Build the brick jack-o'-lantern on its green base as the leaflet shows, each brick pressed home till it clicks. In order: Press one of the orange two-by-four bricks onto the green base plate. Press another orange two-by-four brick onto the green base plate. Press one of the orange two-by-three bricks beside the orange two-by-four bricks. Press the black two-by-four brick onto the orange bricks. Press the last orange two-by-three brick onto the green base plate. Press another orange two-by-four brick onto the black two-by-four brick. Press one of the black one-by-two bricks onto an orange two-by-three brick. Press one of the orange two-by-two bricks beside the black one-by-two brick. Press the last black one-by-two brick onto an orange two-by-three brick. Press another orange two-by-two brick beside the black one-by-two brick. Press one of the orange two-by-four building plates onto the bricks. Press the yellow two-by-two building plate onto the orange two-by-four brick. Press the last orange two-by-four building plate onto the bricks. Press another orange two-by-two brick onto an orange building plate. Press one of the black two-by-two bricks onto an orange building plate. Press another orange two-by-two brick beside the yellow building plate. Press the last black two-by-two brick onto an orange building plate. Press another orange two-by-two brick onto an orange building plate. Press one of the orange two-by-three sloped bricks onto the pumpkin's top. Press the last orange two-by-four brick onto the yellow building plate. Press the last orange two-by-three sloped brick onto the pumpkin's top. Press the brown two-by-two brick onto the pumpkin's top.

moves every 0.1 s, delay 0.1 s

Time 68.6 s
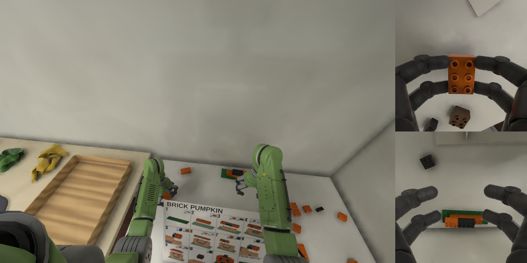C544 R559667327500600500401500512055t518465635i518535635m482535635r482465635e554622252 L459705338510599490426501433026t518522630i518480630m482479630r482521630e454643266

L484465519505541503500
L483466519504540502500
L483467519504540501500
L483468518503540500500
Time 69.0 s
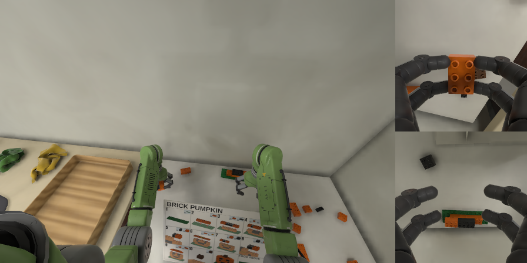C544 R559667327500600500401500512055t518465635i518535635m482535635r482465635e554622252 L452690346501600496401501487026t518521630i518480630m482479630r482521630e454638272

L484469518502540500500
L484470519502540500500
L483471519501540500500
L484472518500538501500
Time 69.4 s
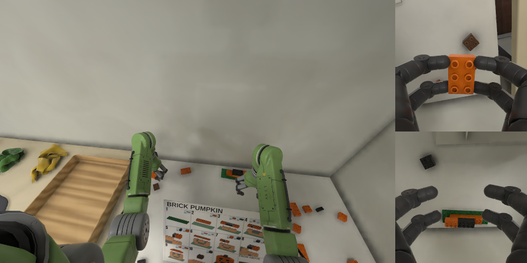C544 R559667327500600500401500512055t518465635i518535635m482535635r482465635e554622252 L445677355500600500410500544026t518521630i518480630m482479630r482521630e451631279

Re500501501 L486477515500533501500e494476517
L489483511501526500500
L494490506501515500500
hold
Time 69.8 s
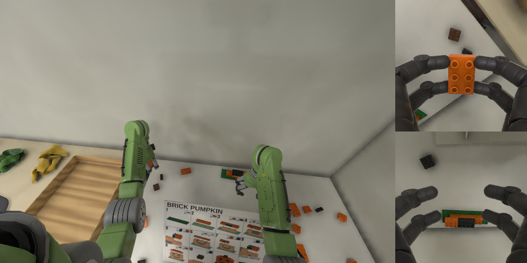C544 R559668327500600500401500512055t518465635i518535635m482535635r482465635e554623252 L439668361500600500441500581026t518521630i518480630m482479630r482521630e449623286

hold
hold
B500500499
B501496492
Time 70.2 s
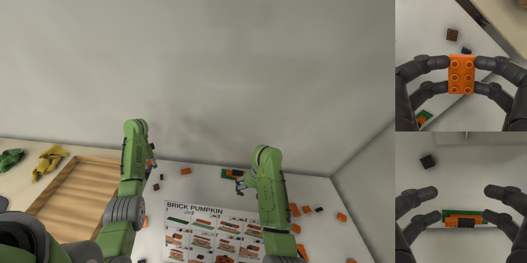C544 R559668327500600500401500512055t518465635i518535635m482535635r482465635e554623252 L438667362500600501445499584026t518521630i518480630m482479630r482521630e449622287

B502488479
B503478463
B504470449
B505464438
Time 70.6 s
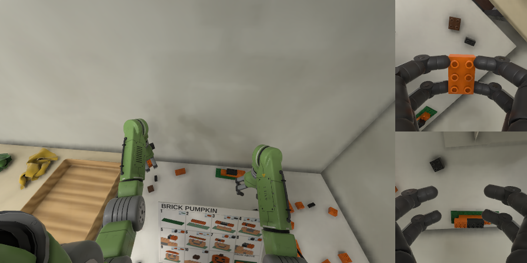C544 R561667327501600500401501512055t518465635i518535635m482535635r482465635e557623252 L440668362501600501445500584026t518521630i518480630m482479630r482521630e452622287

B506460431
B506458428
B505458427
B504461431
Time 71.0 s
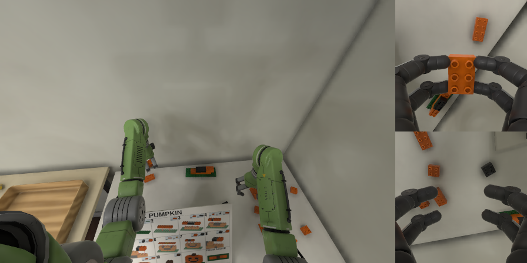C544 R559668327500600500401500512055t518465635i518535635m482535635r482465635e553623251 L438667362500600500445499584026t518521630i518480630m482479630r482521630e448622286

B504465438
B504471448
B504478461
L497500500t500487492m500520490 B502487476
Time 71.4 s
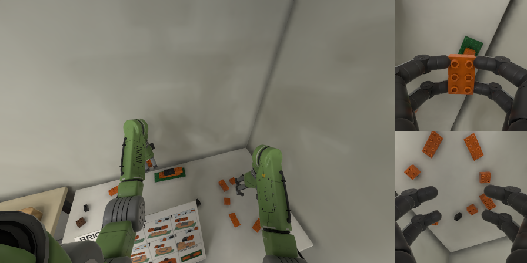C544 R558668327499600500401499512055t518465635i518535635m482535635r482465635e553623252 L438667362499600501445499584026t518521630i518480630m482479630r482521630e447622287

hold
hold
hold
hold
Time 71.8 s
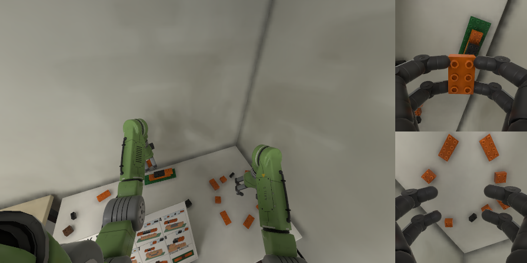C544 R558668327500600500401500512055t518465635i518535635m482535635r482465635e553623252 L437667362500600501445499584026t519521630i518480630m482479630r482521630e447622287

hold
hold
L499511502499503502500
L494526505497507505500
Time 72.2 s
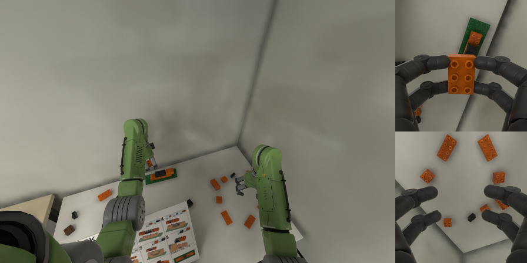C544 R559668327500600500401500512055t518465635i518535635m482535635r482465635e554623252 L438667362500600501445499584026t519521630i518480630m482479630r482521630e449622287

L490539508496510507500
L488547510496511508500
L487551510497512509500
L489550510498512509500
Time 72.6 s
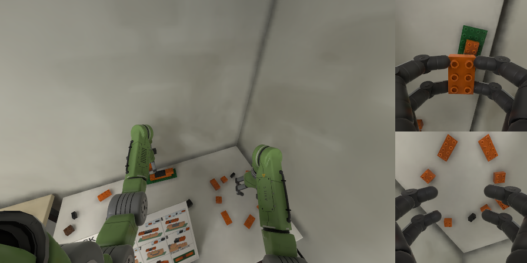C544 R559668327500600500401500512055t518465635i518535635m482535635r482465635e554623252 L434683365491599495456501590026t519521630i518480630m482479630r482521630e449624292

L492542508499510508500
L494532505499508506500
L496520502
L498509500
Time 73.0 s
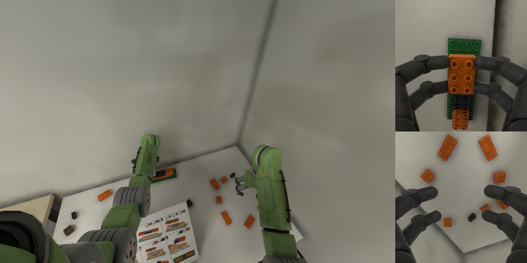C544 R559668327500600500401500512055t518465635i518535635m482535635r482465635e554623251 L430701369480598492470501595026t519521630i518480630m482479630r482521630e450625298

hold
L500500499
hold
hold
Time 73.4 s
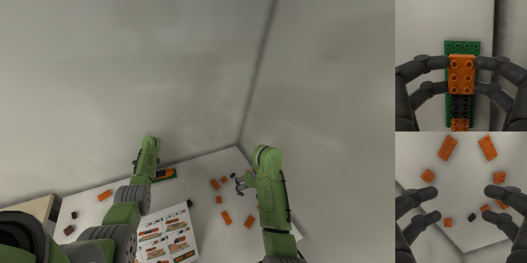C544 R559668327500600500401500512055t518465635i518535635m482535635r482465635e554623252 L429703370479597493471500596026t519521630i518480630m482479630r482521630e450626298

L500499499501500501500
L499500499
L500505499
L501510500
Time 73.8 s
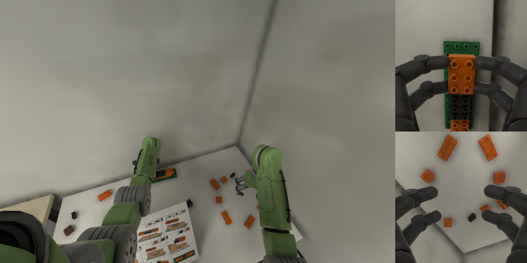C544 R559668327500600500401500512055t518465635i518535635m482535635r482465635e554623252 L429704370478597494471499596026t519521630i518480630m482479630r482521630e450626298

L502511500
L502508500
L502505499
L501504499
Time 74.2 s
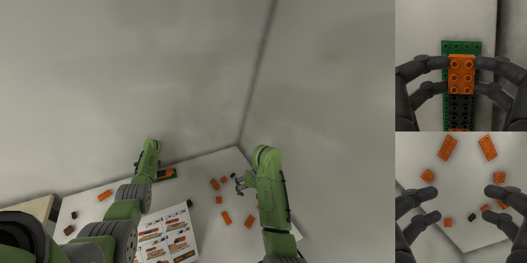C544 R559668327500600500401500512055t518465635i518535635m482535635r482465635e554623252 L430709370478597494471500596026t519521630i518480630m482479630r482521630e450626299

L500509498
L500513497
L500512497t500487492r500480490
Lt500488493i500521489m500521489r500479489
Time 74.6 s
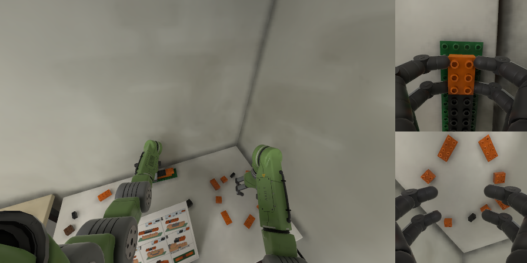C544 R559668327500600500401500512055t518465635i518535635m482535635r482465635e554623253 L429711371478597495471499596026t519522630i518480629m482479629r482521629e449625302

hold
hold
L500505498t500490496i500516493m500516493r500484493
L501501499500500500500t500497499i500506498m500506498r500494498
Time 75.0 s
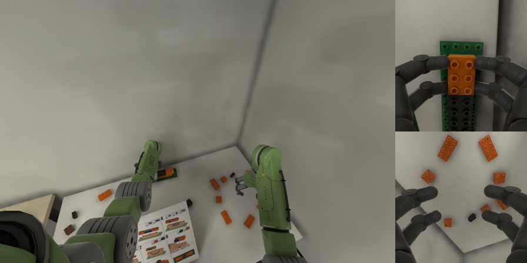C544 R559668328500600500401500512055t518465635i518535635m482535635r482465635e554623253 L429711371478597495471499596026t519522629i518479629m482479629r482521629e449625302

L501500499501500501500t500501500i500500501m500500501r500500501
L500500498t500502500i500499500m500499500r500501500
L500500497t500502500i500499500m500499500r500502500
L500497497t500502500i500498500m500498500r500502500
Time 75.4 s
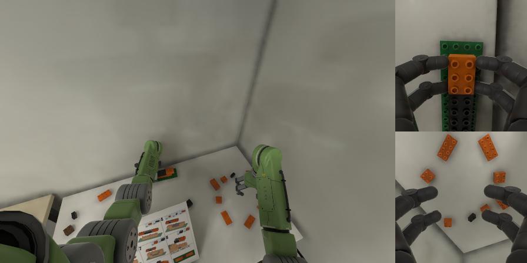C544 R559668327500600500401500512055t518465635i518535635m482535635r482465635e554623252 L430710370477597495471498596030t519524630i518478630m482478629r482523630e450626300

L500487498t500505500i500494500m500494500r500505500
L497478498500499499500t500510503i500486504m500488504r500512504
L480479490501496495500t500509504i500488505m500489505r500511505
L461487481502492490500i500492505m500492505
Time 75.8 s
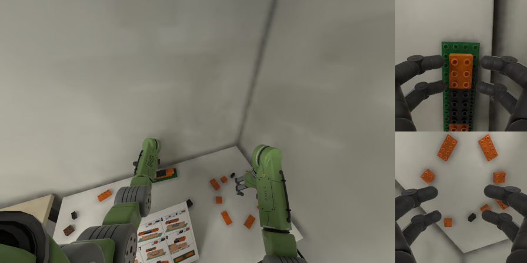C544 R559668327500600500401500512055t518465635i518535635m482535635r482465635e554623252 L429704370479598495470498595045t519531631i518470632m482470631r482530632e450627298

L449493476503490489500
L446496476503489490500
L446500476503489493500
L447502476502489495500
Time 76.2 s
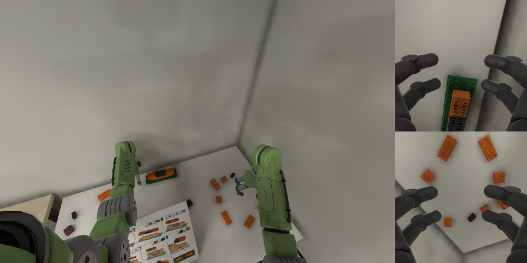C544 R559668327500600500401500512055t518465635i518535635m482535635r482465635e554623252 L408702360494600498456499590054t519535634i518465635m482465635r482535635e440629290

L449503476501490496500
L449504477501490498500
L448507476501489499500
L450509477501490500500
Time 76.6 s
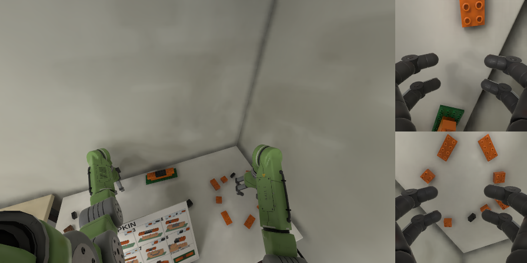C544 R559668327500600500401500512055t518465635i518535635m482535635r482465635e554623252 L386704350500600500443500582054t519535634i518465635m482465635r482536635e429629286

L458509480500491501500
L469508485500493501500
L483504492
L495501497
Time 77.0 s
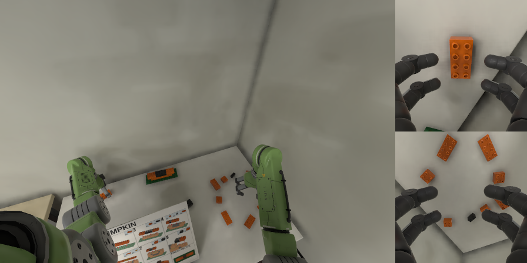C544 R559668327500600500401500512055t518465635i518535635m482535635r482465635e555623252 L370708343500600500434500575054t519535634i518465635m482465635r482536635e420626286

L501499499
hold
hold
hold
L503512499t499493497i500505496m500506496r500494496
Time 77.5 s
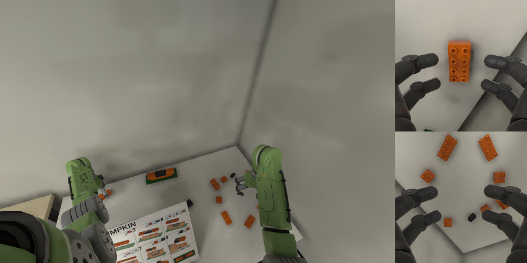C544 R559668327500600500401500512055t518465635i518535635m482535635r482465635e554623252 L369708343499600500434499575054t519535634i518465635m482465635r482536635e418626286

L505523499500500499500t499487497i500511496m500511496r500488496
L504519499i500511496m500511496r500488496
L502508499t500494499i500509498m500509498r500491498
Lt500497499i500506499m500506499r500494499
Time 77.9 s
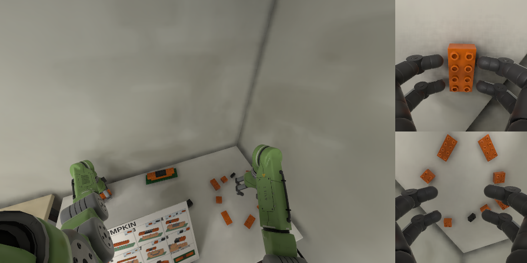C544 R559668327500600500401500512055t518465635i518535635m482535635r482465635e554623252 L370715343501600500434501575035t518524631i518473632m482473631r482526631e417625288

Lt500494500i500506500m500505500r500495500
Lt501500500i500501500m500501500r500499500
Lt500495497i500509496m500509496r500492496
L501494499t500490494i500517490m500517491r500484491
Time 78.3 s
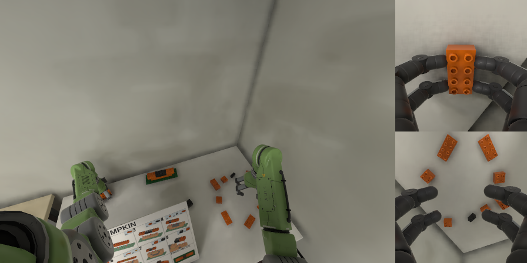C544 R559668327500600500401500512055t518465635i518535635m482535635r482465635e554623252 L370716343500600500434500575028t518521631i518477632m482477631r482522631e417626288

L505487502500501500500t500486492i500522487m500521487r500479488
L530476512500505501500m500520489
L558470522500510501500i500520490
L568471526500511500500
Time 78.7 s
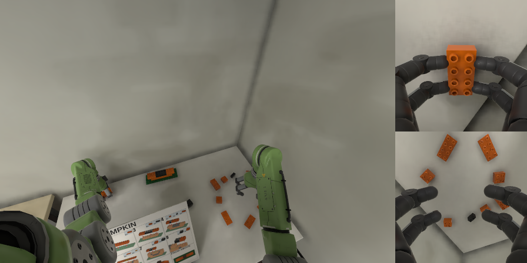C544 R559668327500600500401500512055t518465635i518535635m482535635r482465635e555623252 L376711345500600500436500577026t518521630i518479630m482479629r482521629e422628286

L565476526500511499500
L561481525499510499500
L560485524499510499500
L560489524500510499500
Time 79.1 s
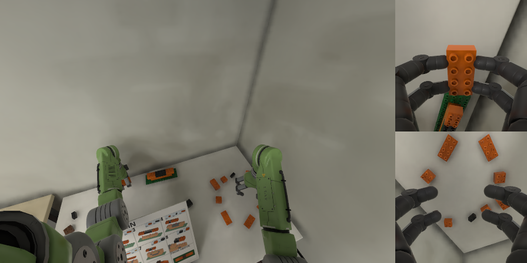C544 R559668327500600500401500512055t518465635i518535635m482535635r482465635e554623252 L402701356499600500449499586026t519520630i518479630m482479629r482521629e434630287

L561492524500511499500
L561498525500511499500
L559505523500510499500
L550508520501508500500
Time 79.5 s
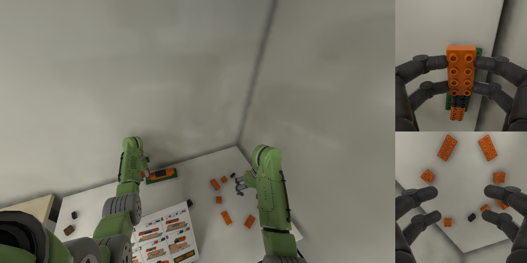C544 R559668327500600500401500512055t518465635i518535635m482535635r482465635e554623252 L428698368500600500463500593026t519520630i518479630m482479629r482521629e444628292

L539508515501506500500
L521506508
L506504502501501499500
hold
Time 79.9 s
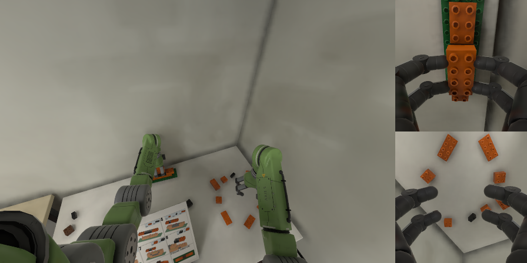C544 R559668327500600500401500512055t518465635i518535635m482535635r482465635e554623251 L444701374499600500471500596026t519520630i518479630m482479629r482521629e450626298

L499500499
hold
hold
L501501499500501500500
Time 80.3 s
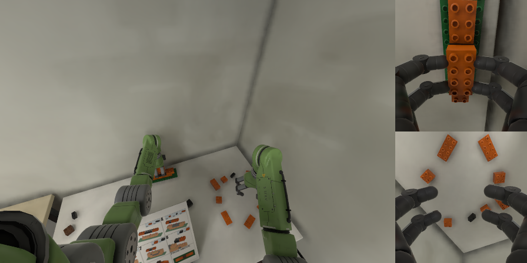C544 R559668327500600500401500512055t518465635i518535635m482535635r482465635e554623252 L444702375500600500471500596026t519520630i518479630m482479629r482521629e450626298

L502502499
L502502499
L501501499
L500502499
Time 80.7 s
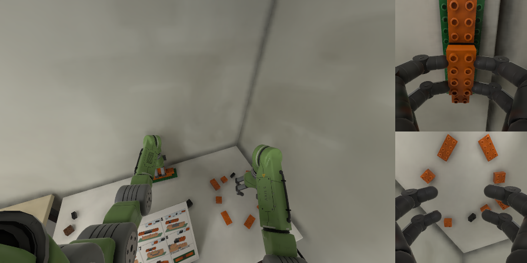C544 R559668327500600500401500512055t518465635i518535635m482535635r482465635e554623252 L444703375500600500472500596026t519520630i518479630m482479629r482521629e450626299

L500504499
L500510498
L500516497
L500517496
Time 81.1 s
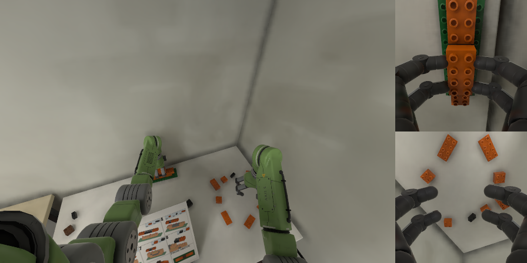C544 R559668327500600500401500512055t518465635i518535635m482535635r482465635e554623252 L444705375500600501472500596026t519520629i518478630m482479629r482521629e450626300

hold
hold
L500507497499500500500t500491496i500516493m500516493r500485493
L500501498500500500500t500497499i500506498m500506498r500494498
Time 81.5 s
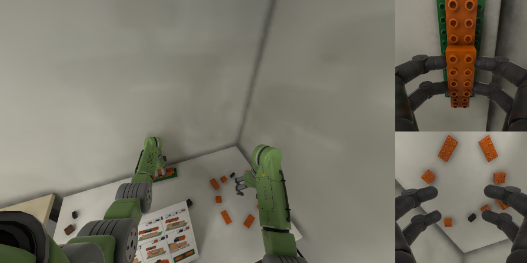C544 R559668328500600500401500512055t518465635i518535635m482535635r482465635e553623254 L444706377500600501472499596026t519520629i518478629m482478629r482521629e450625302

L500500499t500501500i500500501m500500501r500500501
L500500499t500502500i500499500m500499500r500501500
L500499498t500502500i500499500m500499500r500502500
L500497497t500502500i500498500m500498500r500502500
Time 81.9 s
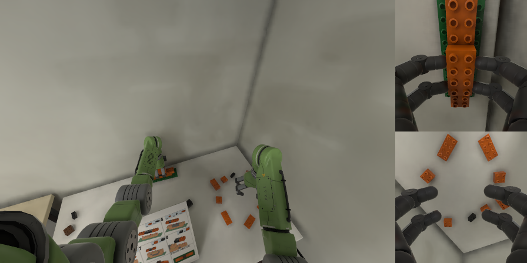C544 R559668327500600500401500512055t518465635i518535635m482535635r482465635e554623252 L445705375500600501472499596029t519522629i518477630m482477629r482522629e450626299

L500488498t500503500i500497500m500497500r500503500
L497478497t500503500i500497500m500497500
L478477487500498500500r500502500
L457483475500496500500t500502501m500499501r500502501
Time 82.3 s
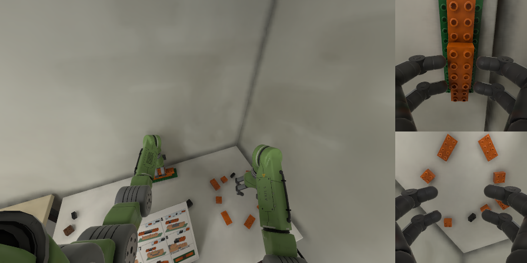C544 R559668327500600500401500512055t518465635i518535635m482535635r482465635e554623251 L444701375500600501472499596035t519525629i518474630m482475629r482525629e450626297

L446491468499495500500i500499501m500499501
L444497467499495500500m500499501
L444500468499495500500
L444502469499495500500r500501500
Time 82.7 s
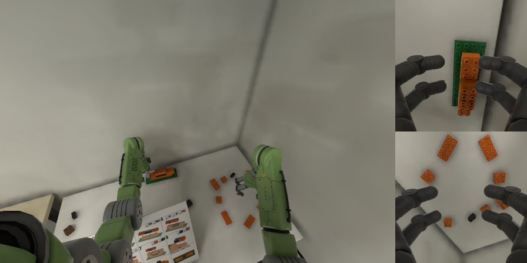C544 R559668327500600500401500512055t518465635i518535635m482535635r482465635e554623252 L424696363500600502466498594038t519527630i518473630m482473630r482526630e443631287

L444503469499495500500
L445504468499495501500
L445504468499495501500
L446505468499495501500
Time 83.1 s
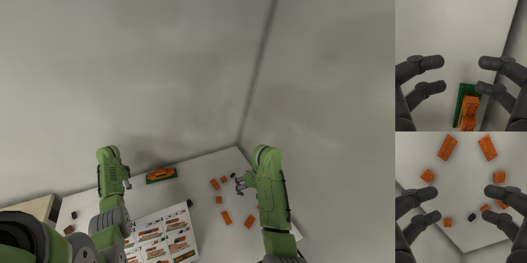C544 R559668327500600500401500512055t518465635i518535635m482535635r482465635e554623252 L400698350501600501459499591039t519527630i518473631m482473630r482527630e436632280

L445506469499495501500
L446508469500495501500
L446509469500495501500
L446509469500495501500
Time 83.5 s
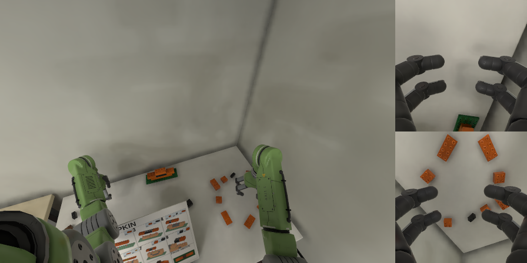C544 R559668327500600500401500512055t518465635i518535635m482535635r482465635e554623252 L377701337500600500453500588039t519527630i518473631m482473630r482527630e427631277

L446510469500495501500
L448511470500495501500
L456511475500496501500
L467509481500497501500
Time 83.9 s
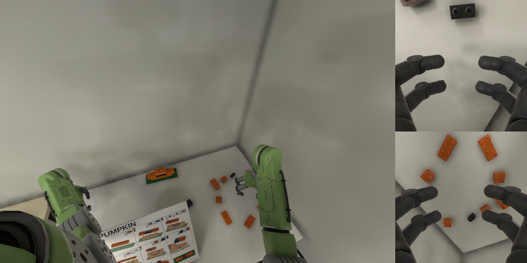C544 R559668327500600500401500512055t518465635i518535635m482535635r482465635e554623252 L354706324501600500446500584039t519527630i518473631m482473630r482527630e414627276

L483505489
L495501496
hold
hold
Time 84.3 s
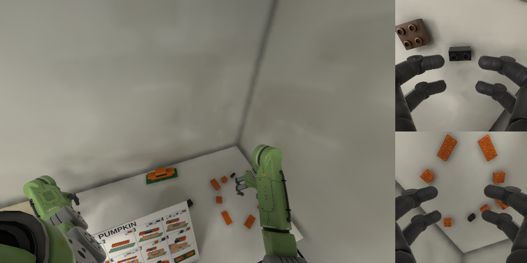C544 R560668327500600500401500512055t518465635i518535635m482535635r482465635e555623252 L346709318500600500444500583039t519527630i518473631m482473630r482527630e407624277

hold
hold
L503504500500496500500
L506508501500492500500
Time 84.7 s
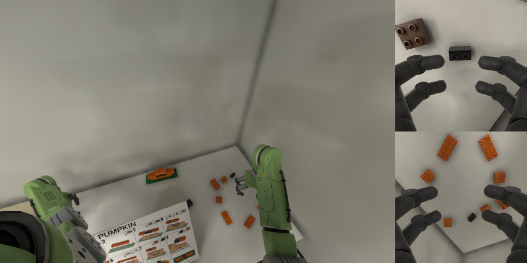C544 R559668327500600500401500512055t518465635i518535635m482535635r482465635e554623252 L345709318500600500444500583039t519527630i518473631m482473630r482527630e407624277

L505513501500494500500
L503515501
L501511500
L501506499
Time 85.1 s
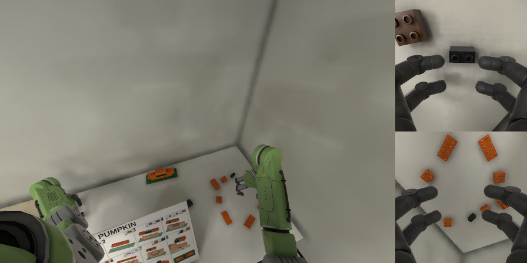C544 R559668327500600500401500512055t518465635i518535635m482535635r482465635e554623252 L347714319500600500438500578039t519527630i518473631m482473630r482527630e406624278

L500502499
hold
hold
L501498499
